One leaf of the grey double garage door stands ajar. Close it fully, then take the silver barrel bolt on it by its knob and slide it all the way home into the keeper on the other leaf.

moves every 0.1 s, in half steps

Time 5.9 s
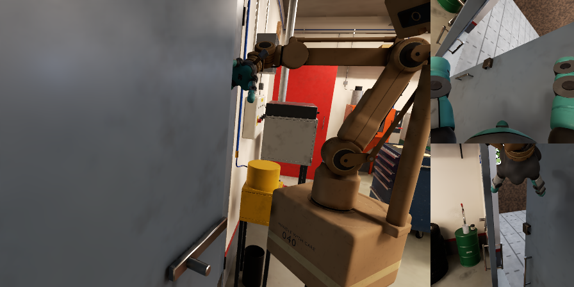C513 R509501448445552435417464542133t500420620i570540620m430540620e646471460

hold
R503504491503502498500t500504500i497498500m503498500
R509514477511504495500t500507500i494496500m506496500
R517528456518506491500t500510500i491495500m509495500
R526540433525510486500t500511499i491495499m509495499
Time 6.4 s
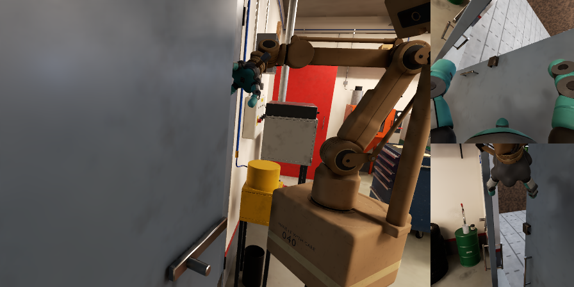C513 R512506441445560442416465542123t500428620i562536620m438536620e649472463

R531546420526512488500t500511499i491495499m509495499
R534546413522512490500t500511499i491495499m509495499
R534546409517512496500t500511500i491495500m509495500
R533546407512514500500t500511500i490494500m510494500
R530546407508514502500t500512500i489494500m511494500
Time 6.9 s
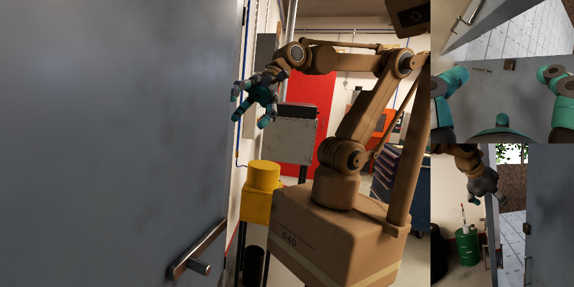C513 R520518418442571460420461546092t500444619i549528620m451528620e652474483

R530544407508514505500t500512500i490494500m510494500
R526544404508514505500t500512500i490494500m510494500
R522544402508514505500t500512500i490494500m510494500
R515544402508514505500t500512500i490494500m510494500
R508546402508516505500t500510500i489494500m511494500
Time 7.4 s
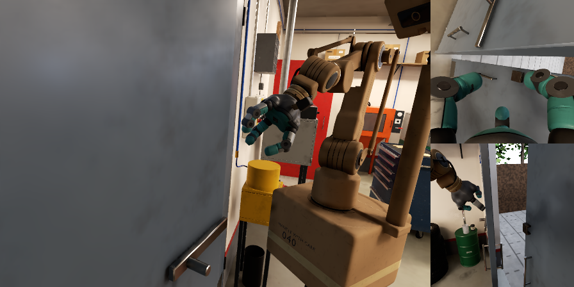C513 R526529395435571472428454552063t500460619i537521620m463521620e633469489

R498546401507516503500t500505500i495497500m505497500
R487546403508518502500t500503500i495497500m505497500
R472544406509518499500t500502500i497498499m503498499
R461544411509518499500t500507497i491495496m509495496
R455542420507516500500t500501500i499499500m501499500
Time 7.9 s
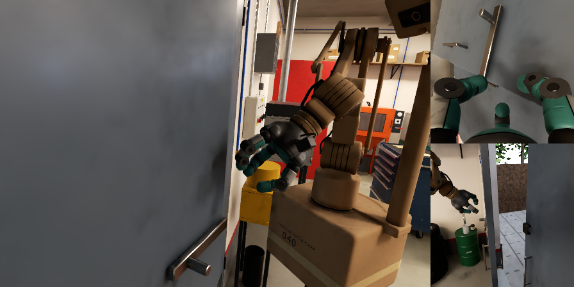C513 R521541370430571489438448559046t500467619i529517619m471517619e610464462

R455536431507512500500t500504499i495497498m505497498
R460528450506510501500t500497502i502501502m498501502
R467520464504508499500t500498501i502501501
R477512479
hold
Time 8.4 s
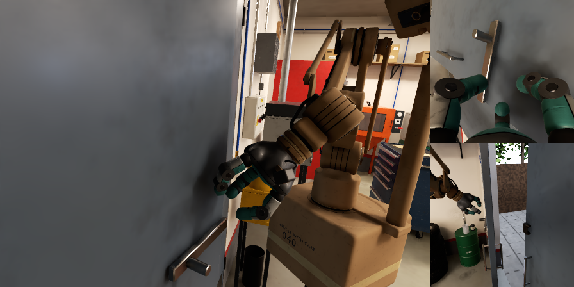C513 R511549357429571498444445562045t500467620i528516619m472516620e599469443

hold
hold
hold
hold
R486500507
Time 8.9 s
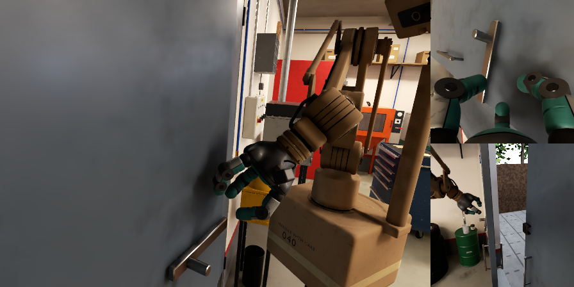C513 R511549357429571498443445562046t500467620i529517619m472516620e599469443

R472500516
R469500518
R472500516
R474500515501498502500
R471500514503498501500
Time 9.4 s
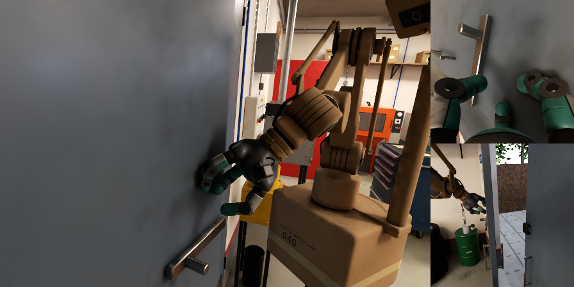C513 R504549361429571498443445561045t500467620i528516619m472516620e597469444

R461500521504496499500
R455500522507496500500m499501500
R448500527507496500500
R445500526507494500500
R442500528507494500500
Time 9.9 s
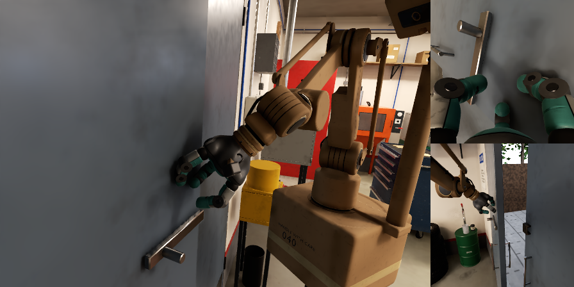C513 R491549367430571499440442555045t500467620i529516619m472516619e593470444

R441502527508494502500
R440502525508494502500
R442502524507494500500
R443500526507494500500
R444500524507494500500
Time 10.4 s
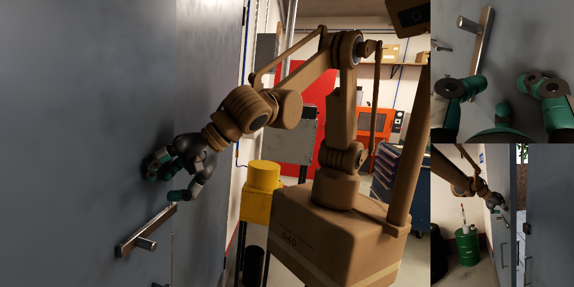C513 R476549374429571500438438548046t500467620i529517619m471517619e587472442

R449500521507494500500
R452500517507496500500
R457500514506496501500
R461500513506496501500
R465500513506496501500
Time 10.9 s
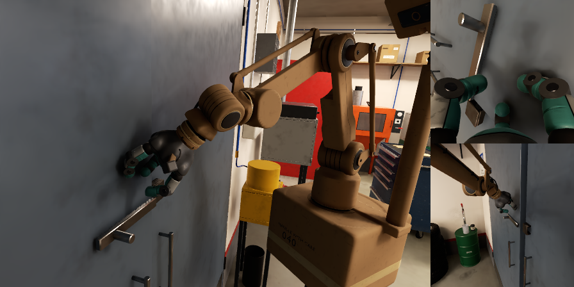C513 R464550378429571502436435541046t500467620i529517619m471517620e581474441

R470500512504496499500
R475500509
R478500507503498501500
R483498504503498501500
R486498504503498501500
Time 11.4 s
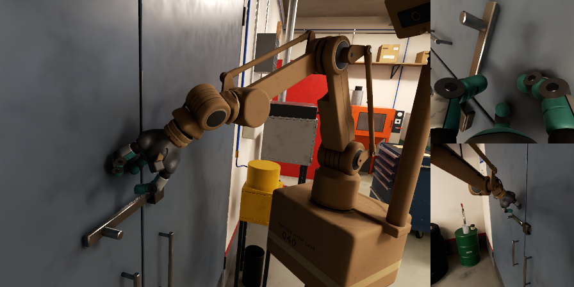C513 R458550380429571502435434538046t500467620i529517619m471517620e577476440

R489500505
R489500505
R491500504500498500500
hold
hold
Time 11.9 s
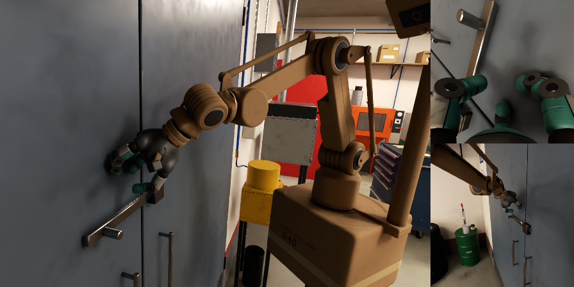C513 R457550380429571501435434537044t500467620i528516619m472516619e576477440

R503510491513490501500t500502500i500500501m500500501
R515518479527480501500i499499501m501500501
R526526466538474504500t500506497i494496497m506496497
R533530459543470503500t500512494i485491491m515491491
R531534456547466503500t500501500i499500500m501500500
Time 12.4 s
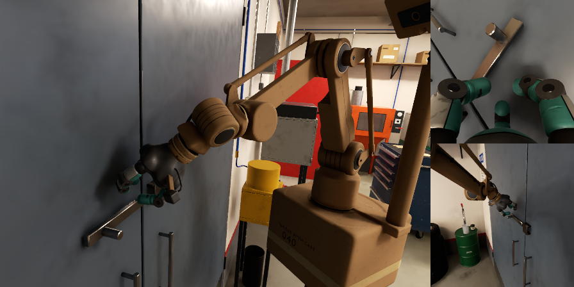C513 R462556373427568507432427503028t500475616i521512616m480512616e576478436

R522536457547466503500t500499500i499500500m501500500
R514538455544468502500t500503499i496497498m504498498
R508540454544468502500t500498502i503501502m497502502
R499544458547468503500t500502500i497498499m503498499
R487544465544468502500t500496503i506503504m494503504
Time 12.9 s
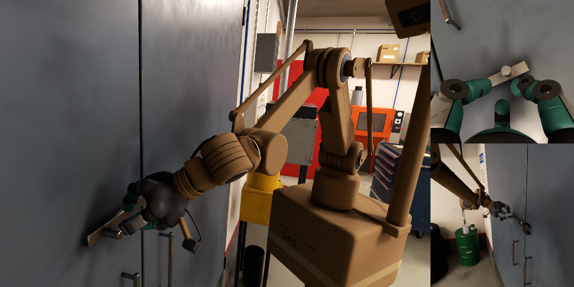C513 R464567361422562512441435453029t500474618i521512617m479512617e572486425

R478538481532476501500
R474526493517486501500
R482514502
hold
hold
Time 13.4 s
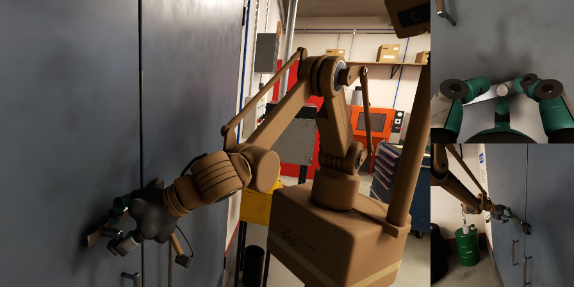C513 R459572360421560512446440441038t500471620i525515620m475515620e568491421

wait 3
R501498502
hold
hold
R500498500
hold
R498500501t500502500i498499500m502499500
R489502502t500505500i495497500m505497500
R480506506t500506500
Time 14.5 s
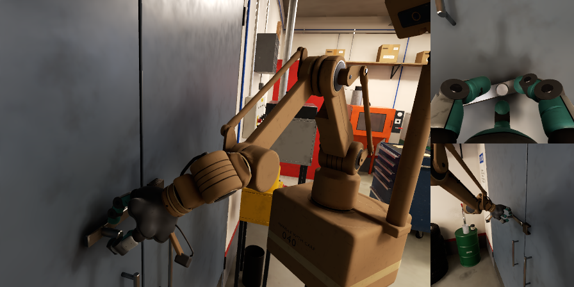C513 R459572360421560511446440441037t500472620i525514620m475514620e568491421

R483506504t500506500i495497500m505497500
R492502503t500506500i494496502m506497501
Rt500506500i493496503m506496503
Rt500506500i493496501m507496502
Ri493496499m505497500
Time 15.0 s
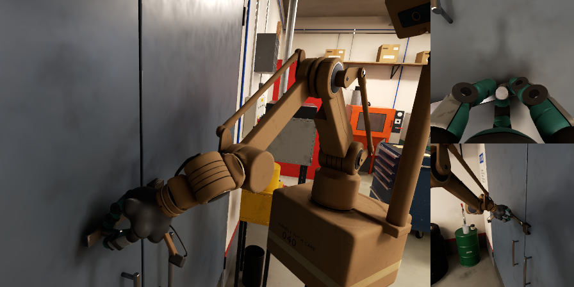C513 R457572361421560512446440441020t500480621i518510623m482510624e566492421

Rt500501499m501499498
R498502508t500510493i487492491m514492491
R503502519t500519486i476486479m525485479
R511500538t500523481i469482466m532481467
R517500556t500519484i467481464m530483469
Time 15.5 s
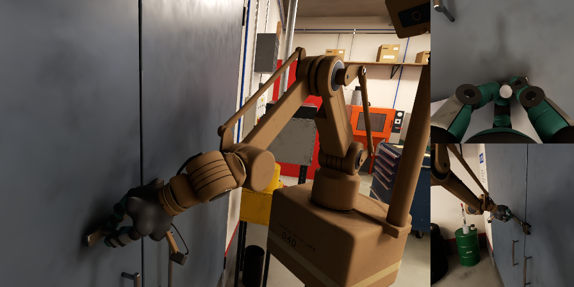C513 R457572363421560511447440441012t500488616i520511624m488507621e567490423

R519502569t500514488i464479462m526485473
R519504573t500512490i464479463m524487475
R518504572m524488475
R518504565501502497500t501512490i464479462m524488475
R514504555t501512491m524488475
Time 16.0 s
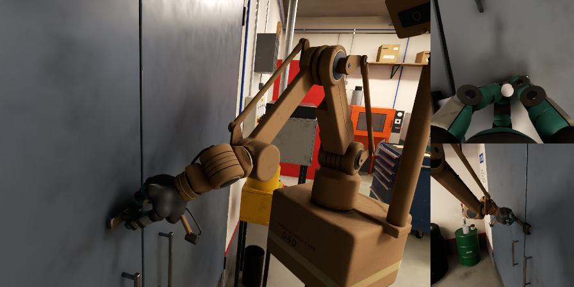C513 R462572378420559511447439441010t500489615i521512625m490506620e571483431

R512504547t501511491i463479462m524489476
R510504537t502511491i463479461m524489475
R507504529t502511491m524490476
R504504521t502511491m524490476
Rt500514487i464479463m524486472
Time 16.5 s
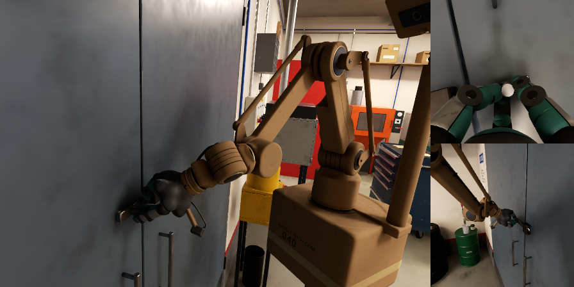C513 R464572384420559511447439440010t500490616i521512625m490506620e573481434

hold
hold
R501502509t500508493i469482475m518489481
R501500504t500501499i487493494m506496495
R498500501t500498501i499500499m499501500
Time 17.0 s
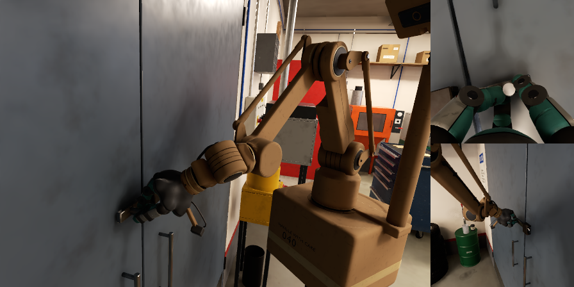C513 R464572384420559511447439441008t500493613i523513625m491505619e573481434

R501500497t500498501i500500497m497502498
R509500496t500498501i502501497m495503499
R523498492t500497501i500500497
R549492487t500495501i501501497m496502499
R569486486t500488502i503502496m493504500
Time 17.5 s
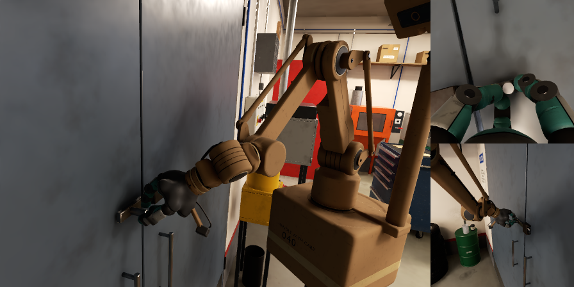C513 R468571383421560511446440441016t500489614i525514623m487508617e575480434

R579478494t500484504i504502497m489507502
R577472500t500482504i506503498m486508502
R573468505t500483503i507504499m485509502
R569464507t500485502i509505500m486508501
R558468508t500486501i510506500m486508501
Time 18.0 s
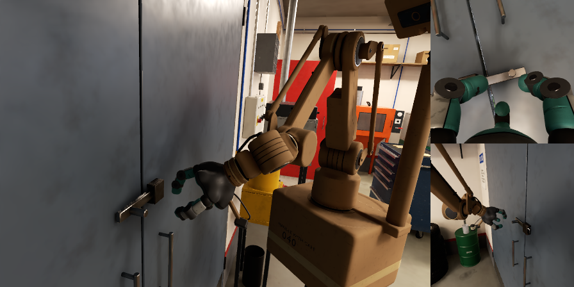C513 R488564382421560512446440441048t500466619i531518619m471516619e588472440

R543474508t500487500i510506500m487507500
R522486505t500487500i511506500m487507500
Rt500488500i511506500m488507500
Rt500488500i511507500m488507500
Rt500488500i511507500m488507500
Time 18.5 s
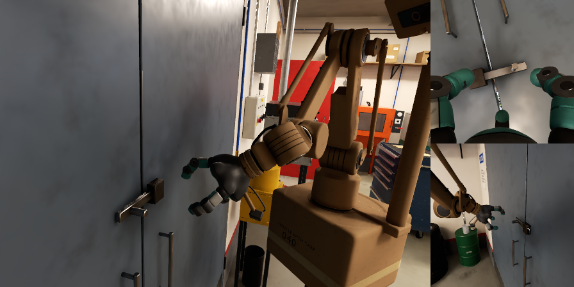C513 R494560383421560512446440441084t500448620i545526620m455526620e592470443

Rt500488500i511507500m489507500
Rt500488500i511507500m489506500
Rt500488500i511506500m489506500
Rt500488500i511506500m489506500
Rt500488500i511506500m489506500
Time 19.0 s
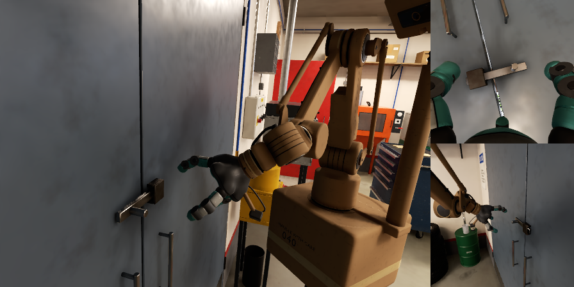C513 R494560383421560512446440441117t500432620i560534620m440534620e592470443

Rt500491500i508505499m492505499
Rt500494499
Rt500497500
hold
hold
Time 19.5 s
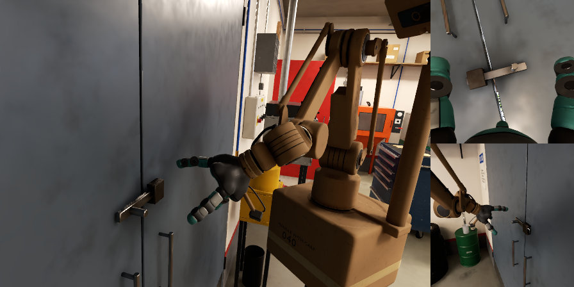C513 R494560383421560512446440441133t500419620i569540619m431540619e592470443

hold
hold
hold
hold
hold
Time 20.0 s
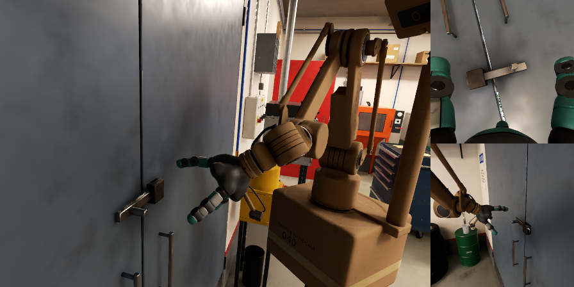C513 R494560383421560512446440441133t500420620i569540619m431540619e592470443

hold
hold
hold
hold
hold
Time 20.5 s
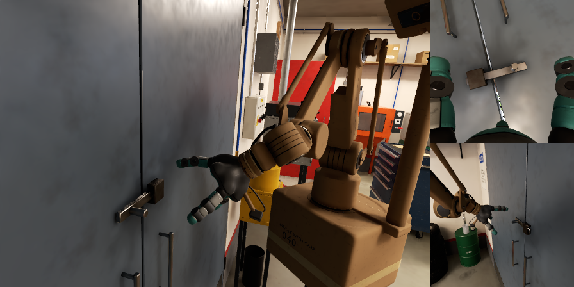C513 R494560383421560512446440441133t500420620i569540619m431540619e592470443

done
